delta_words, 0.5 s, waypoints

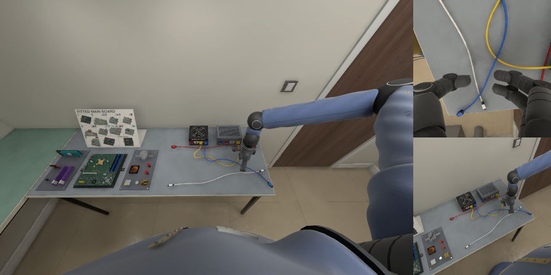R 230 811 446, 0 100 -2, 20 2 98, 41, tips 0 -33 159, 15 31 160, -15 31 160. Base. Camera 1698, 0 77 63, 100 0 0

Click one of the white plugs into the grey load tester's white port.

R right 3 near 2 cw 2 open 1t500499500i500500500m500500500
